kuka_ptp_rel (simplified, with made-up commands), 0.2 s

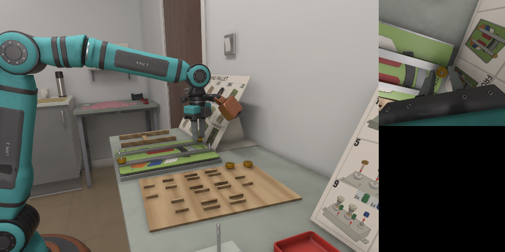R joints 25 9 96 0 75 53, 679 -282 52, 0 0 -100, 97 22 0, 32. Camera 112 -980 310, 58 78 -24, 79 -61 -4

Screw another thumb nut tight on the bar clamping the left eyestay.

PTP_REL {A1 -0.01, A2 0.05, A3 -0.14, A4 -0.06, A5 0.27, A6 0.13}
